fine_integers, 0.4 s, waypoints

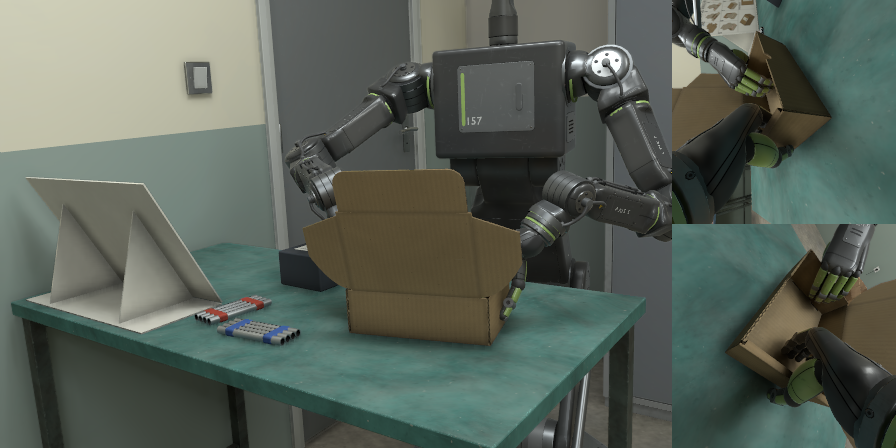R 529 -108 24, 13 -15 -98, -3 99 -15, 60, tips 15 9 125, 20 85 125, 4 84 125, -12 85 121, -28 87 109. L 515 108 34, 46 6 -88, -11 99 1, 5, tips 16 -41 124, 21 -60 125, 4 -63 124, -12 -63 121, -28 -63 109. Base. Camera 1549 375 399, -86 -46 -19, -46 88 -6
52905,-10798,2437,-664,30012,-2260,6041,1504,890,12463,2016,8469,12510,355,8392,12517,-1203,8484,12142,-2755,8712,10931,51452,10768,3366,-1503,26535,478,527,1587,-4096,12385,2146,-5976,12513,430,-6271,12414,-1222,-6276,12124,-2787,-6293,10947,0,0,0

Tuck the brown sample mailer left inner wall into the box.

52623,-11050,1110,-697,30033,-2748,6619,1512,879,12464,2180,9592,12485,366,8339,12510,-1199,8446,12170,-2752,8653,10921,52330,10627,4357,-1361,23975,550,0,1628,-5461,11891,2054,-5234,12313,434,-6329,12411,-1220,-6087,12030,-2731,-6115,10859,1,-6,-1
